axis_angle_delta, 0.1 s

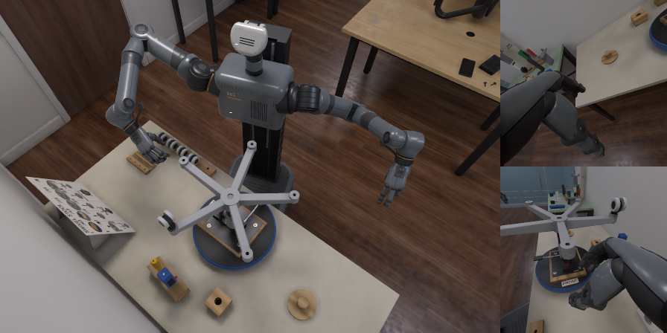R 374 -278 371, -33 46 -82, 80 60 2, 52, tips 17 12 124, 27 81 125, 6 81 124, -16 81 121. L 241 607 325, -1 1 -100, -100 0 1, 96, tips 17 11 122, 29 -103 124, 6 -105 125, -13 -41 67. Base. Camera 1021 329 1516, -50 -18 -84, -33 94 -1

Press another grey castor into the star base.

right position: -3.7 -1.7 -3.6; rotation: -0.16 -0.07 0.98 7.1; gripper: 5.2; thumb: 0.0 -0.1 0.0; index: 0.0 0.0 0.0; middle: 0.0 0.0 0.0; ring: 0.0 0.0 0.0
left position: 0.0 0.0 0.0; thumb: 0.0 0.1 0.0; index: 0.0 -0.2 0.0; middle: 0.0 0.0 0.0; ring: 0.0 0.0 0.0
base: 0.0 0.0 0.0
